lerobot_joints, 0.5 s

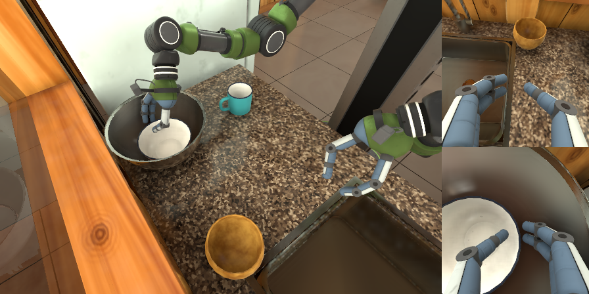R joints 4 53 60 34 -88 82, 844 -233 899, 48 -15 -86, -3 -99 15, 22, tips 0 -20 145, 12 20 147, -12 19 146. L joints 9 23 123 48 -105 95, 630 214 964, 67 0 -74, -1 -100 0, 28, tips 0 23 145, 12 -22 146, -12 -22 146. Torso joints 457. Camera 936 261 1374, -33 -51 -80, -81 59 -4
{"right_j1.pos": 4.4, "right_j2.pos": 53.3, "right_j3.pos": 59.8, "right_j4.pos": 33.6, "right_j5.pos": -88.5, "right_j6.pos": 81.5, "right_grip.pos": 18, "right_thumb_x.pos": 0.0, "right_thumb_y.pos": -20.1, "right_thumb_z.pos": 145.1, "right_index_x.pos": 11.5, "right_index_y.pos": 20.0, "right_index_z.pos": 146.6, "right_middle_x.pos": -11.5, "right_middle_y.pos": 19.0, "right_middle_z.pos": 146.5, "left_j1.pos": 9.1, "left_j2.pos": 22.9, "left_j3.pos": 123.2, "left_j4.pos": 47.9, "left_j5.pos": -104.5, "left_j6.pos": 94.9, "left_grip.pos": 22, "left_thumb_x.pos": 0.0, "left_thumb_y.pos": 22.9, "left_thumb_z.pos": 145.0, "left_index_x.pos": 11.5, "left_index_y.pos": -21.9, "left_index_z.pos": 146.4, "left_middle_x.pos": -11.5, "left_middle_y.pos": -21.9, "left_middle_z.pos": 146.4, "t1.pos": 457.2}

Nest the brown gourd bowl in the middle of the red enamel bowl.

{"right_j1.pos": 5.9, "right_j2.pos": 47.0, "right_j3.pos": 88.1, "right_j4.pos": 38.5, "right_j5.pos": -98.7, "right_j6.pos": 101.2, "right_grip.pos": 17, "right_thumb_x.pos": 0.0, "right_thumb_y.pos": -20.0, "right_thumb_z.pos": 145.2, "right_index_x.pos": 11.5, "right_index_y.pos": 19.0, "right_index_z.pos": 146.6, "right_middle_x.pos": -11.5, "right_middle_y.pos": 19.1, "right_middle_z.pos": 146.4, "left_j1.pos": 1.2, "left_j2.pos": 36.4, "left_j3.pos": 99.0, "left_j4.pos": 42.6, "left_j5.pos": -96.2, "left_j6.pos": 88.0, "left_grip.pos": 22, "left_thumb_x.pos": 0.0, "left_thumb_y.pos": 23.2, "left_thumb_z.pos": 145.1, "left_index_x.pos": 11.5, "left_index_y.pos": -22.3, "left_index_z.pos": 146.2, "left_middle_x.pos": -11.5, "left_middle_y.pos": -22.3, "left_middle_z.pos": 146.2, "t1.pos": 457.1}
